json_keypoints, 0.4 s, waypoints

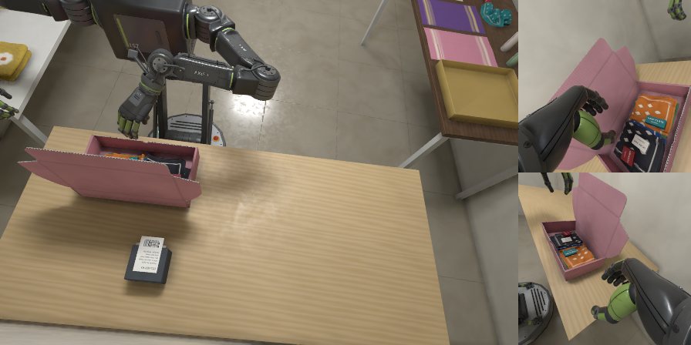R 374 -391 260, -18 29 -94, 80 60 3, 55, tips 15 12 124, 21 82 125, 4 82 125, -12 83 122, -28 85 109. L 431 44 308, 14 -10 -99, -80 58 -17, 44, tips 15 -17 124, 21 -76 126, 4 -76 125, -12 -77 122, -27 -79 109. Base. Camera 910 390 1082, -43 5 -90, -8 99 10
{"right": {"points": [395.0, -425.0, 373.0, 343.4, -413.3, 258.9, 403.8, -368.3, 261.1], "thumb": [15.1, 11.7, 124.1], "index": [20.9, 81.8, 125.3], "middle": [3.8, 82.2, 125.0], "ring": [-12.3, 82.7, 121.6], "little": [-27.9, 84.8, 108.9]}, "left": {"points": [414.5, 55.6, 426.6, 405.3, 62.2, 303.0, 456.3, 25.5, 313.7], "thumb": [14.8, -17.4, 123.9], "index": [20.8, -76.1, 125.7], "middle": [4.2, -76.1, 125.0], "ring": [-12.4, -77.0, 121.6], "little": [-27.0, -79.3, 109.3]}, "base": [0.0, 0.0, 0.000]}

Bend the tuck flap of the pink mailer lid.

{"right": {"points": [506.5, -452.1, 359.3, 437.2, -399.0, 268.7, 504.3, -364.0, 269.5], "thumb": [15.1, 11.4, 124.1], "index": [20.9, 82.0, 125.3], "middle": [3.9, 82.4, 125.0], "ring": [-12.2, 82.9, 121.6], "little": [-27.9, 84.9, 108.8]}, "left": {"points": [488.9, 75.1, 536.2, 488.4, 75.7, 412.0, 549.4, 65.9, 428.1], "thumb": [14.9, -17.3, 123.6], "middle": [4.1, -76.3, 125.0], "ring": [-12.5, -77.4, 121.5], "little": [-27.0, -79.1, 109.3]}, "base": [0.1, 0.1, 0.000]}
